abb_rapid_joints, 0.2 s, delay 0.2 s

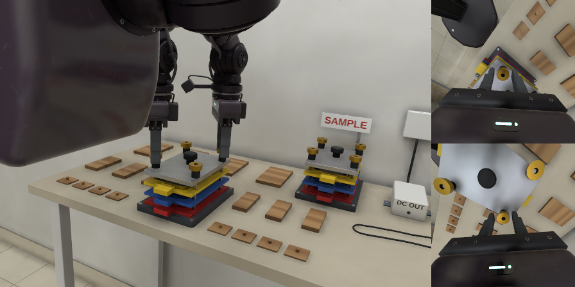R joints 117 10 -129 95 -54 23 -133, 490 -46 122, 0 0 -100, 81 58 0, 38. L joints 108 23 -112 120 -69 7 131, 366 54 121, 0 0 -100, 81 59 0, 38. Torso joints 743. Base. Camera -201 -371 354, 86 43 -28, 46 -89 6
T_ROB_R: MoveAbsJ [116.6,10.0,-128.9,94.6,-54.4,23.2,-132.7], vmax, fine, tool0;
T_ROB_R: g_MoveTo 38.2;
T_ROB_L: MoveAbsJ [107.7,22.7,-111.5,119.6,-69.5,6.8,130.8], vmax, fine, tool0;
T_ROB_L: g_MoveTo 38.2;
Set_torso [743.0];
Set_base [0.0,0.0,0.0];

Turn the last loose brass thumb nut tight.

T_ROB_R: MoveAbsJ [119.5,8.1,-132.7,95.5,-49.6,25.5,-158.1], vmax, fine, tool0;
T_ROB_R: g_MoveTo 0.2;
T_ROB_L: MoveAbsJ [106.6,23.1,-110.0,119.4,-71.1,6.5,158.4], vmax, fine, tool0;
T_ROB_L: g_MoveTo 0.2;
Set_torso [741.6];
Set_base [-0.1,0.0,0.0];
